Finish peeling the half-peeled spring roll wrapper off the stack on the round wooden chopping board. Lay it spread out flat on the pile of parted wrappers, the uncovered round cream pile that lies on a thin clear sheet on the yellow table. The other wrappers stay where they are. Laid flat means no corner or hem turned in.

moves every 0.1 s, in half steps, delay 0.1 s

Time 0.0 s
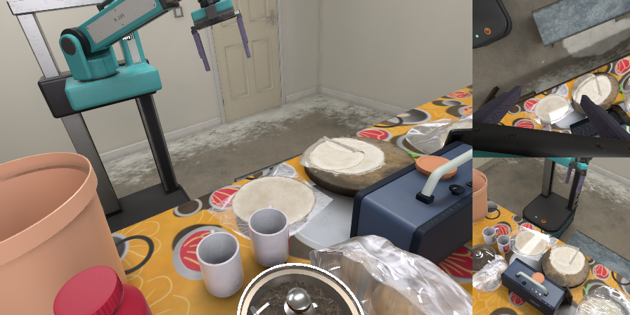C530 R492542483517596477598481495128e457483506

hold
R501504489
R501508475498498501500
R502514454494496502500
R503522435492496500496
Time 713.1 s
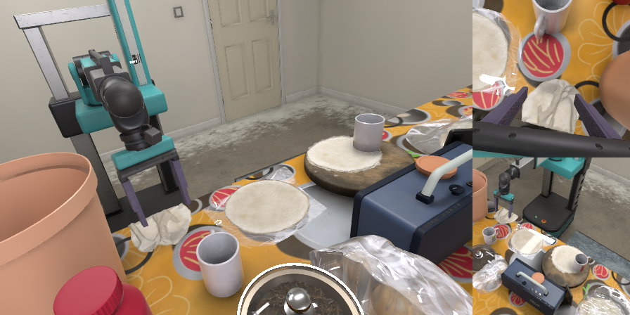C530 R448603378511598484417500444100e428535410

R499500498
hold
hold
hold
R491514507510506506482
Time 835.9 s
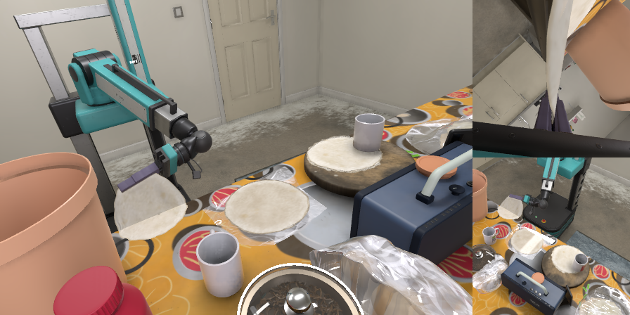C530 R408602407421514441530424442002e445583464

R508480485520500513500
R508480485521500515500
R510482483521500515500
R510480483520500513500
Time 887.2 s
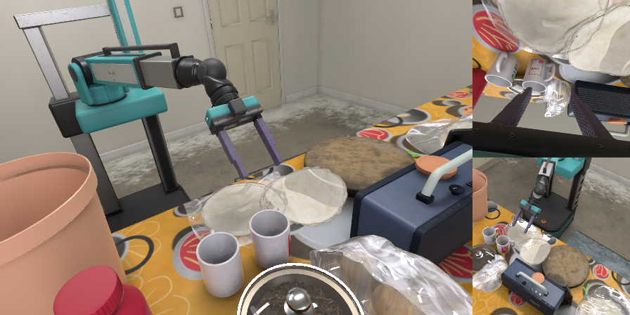C530 R509581384534567434588500547071e466535446

R557482584500506500500
R559488583500508500500
R562494580500508500500
R564498580502508501500
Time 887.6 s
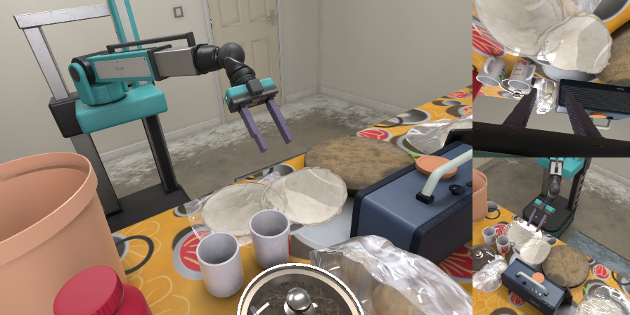C530 R520577401531567433591500542060e477532461

R565500577502508501500
R567504577500508500500
R566508571500506500500
R560508564500504500500
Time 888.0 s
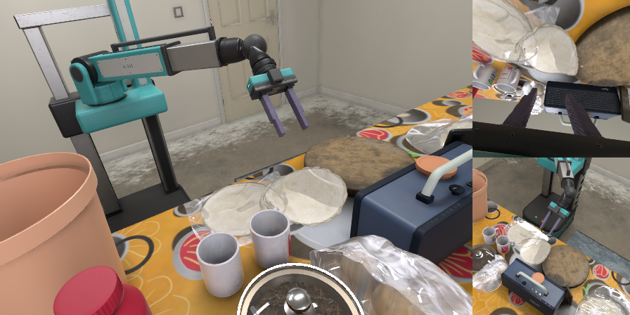C530 R532577416527568432593500537060e493531476

R548506551502504499500
R536506538
R520504519
hold
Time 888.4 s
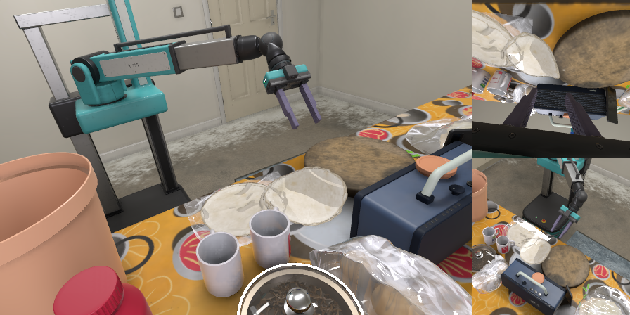C530 R544579428524568431594500534060e504532485

hold
hold
R500500500
R501502498500500500471
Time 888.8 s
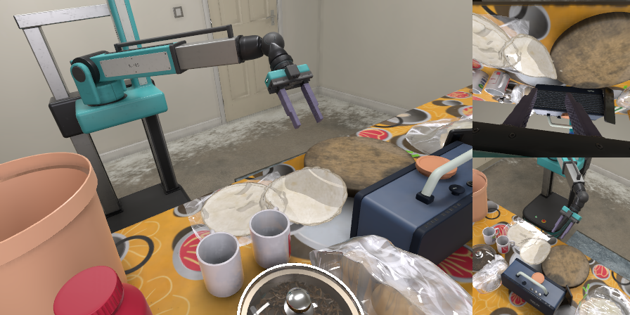C530 R545579430525568431594500534060e504532486

R506514484
R513528463498500499460
R522544444496502499460
R527556432496504499460
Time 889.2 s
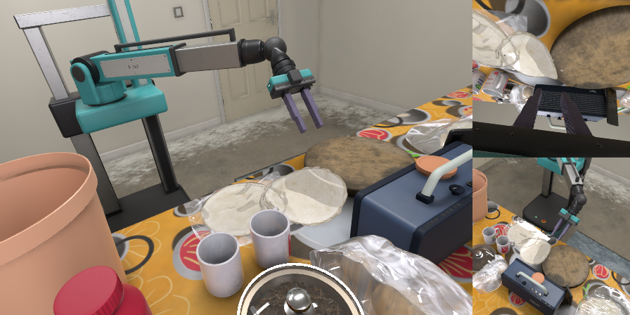C530 R547583424525567430594500533031e506535483

R531566425496504499500
R529572425495502497500
R524572439
R519568455498502499500
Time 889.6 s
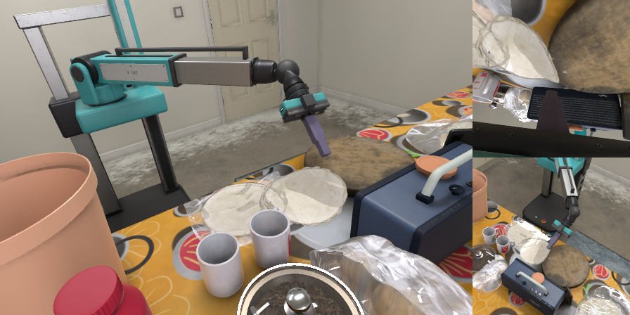C530 R553597409524565428595500531000e513548471

R512556476
R506540490
R499520498
R500506500
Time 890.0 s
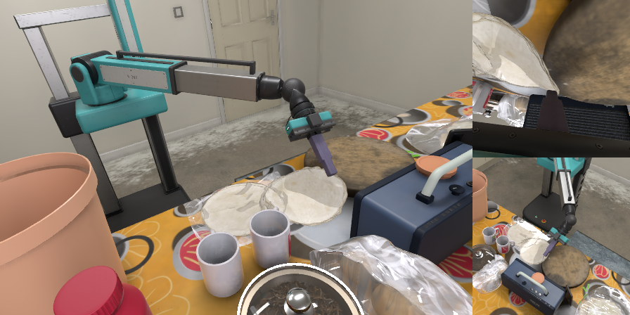C530 R555608405523564427595500530000e516559466

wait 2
R500502500
R500504500
R500508500
R500508500
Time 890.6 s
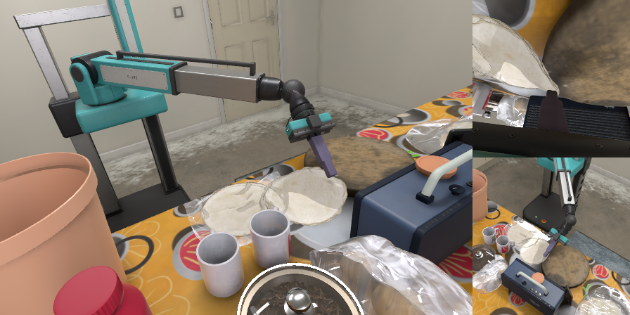C530 R555608405523564427595500530000e516560466

R502508499
R508510500
R513512501
R515510502
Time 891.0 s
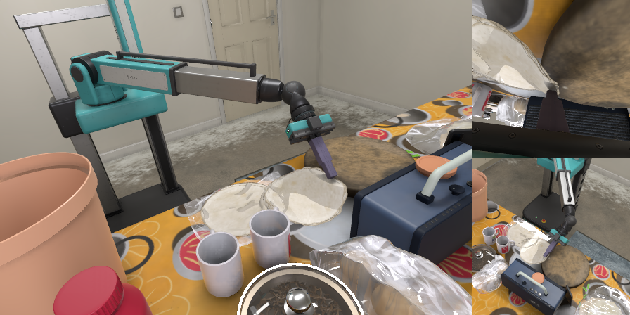C530 R556609405523564427595500530000e517561466

R515510502
R518510503
R518510503
R518510503
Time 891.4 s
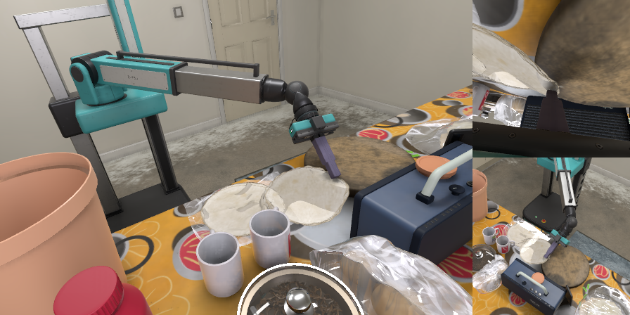C530 R558609405523564426595500530000e519562466

R518510503
R518510503
R515510502
hold
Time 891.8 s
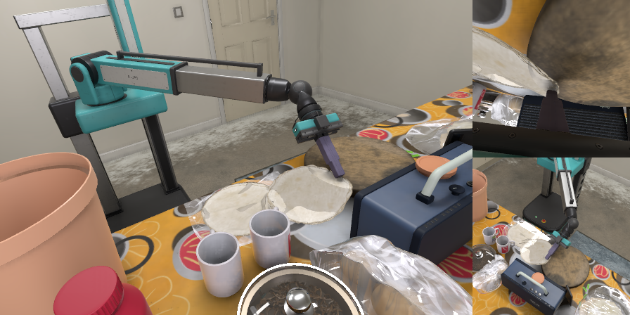C530 R561609405523564426595500530000e522562466

hold
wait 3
R507510502
R513510503
R517510501
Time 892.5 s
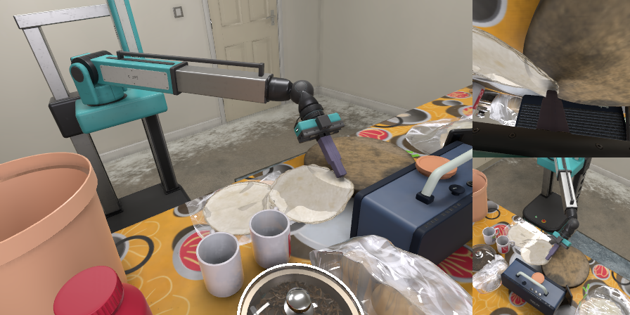C530 R562609405523564426595500530000e523562466

R519510501
R517510501
R517510501
R519510501
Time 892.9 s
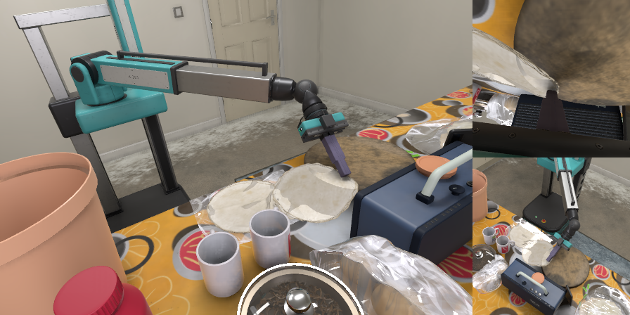C530 R565609406523564426595500530000e526562466

R519510501
R519510501
R517510501
R517510501
